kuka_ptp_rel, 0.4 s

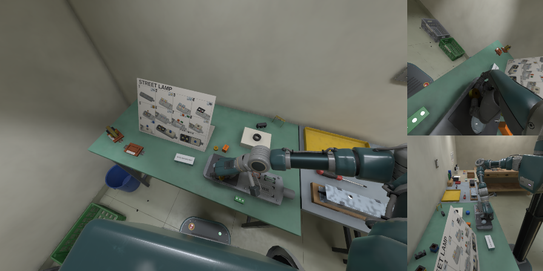R joints 82 47 -123 121 79 -24 -26, 334 -27 897, 3 2 -100, -10 99 2, 9, tips 14 31 108, 20 64 110, 6 45 69, -10 42 62, -21 41 56. Torso joints 800. Base. Camera 124 10 1511, 56 12 -82, 20 -98 0

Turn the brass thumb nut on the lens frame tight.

PTP_REL {A1 0.00, A2 0.02, A3 0.00, A4 0.04, A5 -0.08, A6 -0.01, A7 0.06}
GRIP(13.5)
SET_thumb({thumb_x -1.7, thumb_y -14.9, thumb_z 3.8})
SET_index({index_x -2.2, index_y 15.8, index_z 4.8})
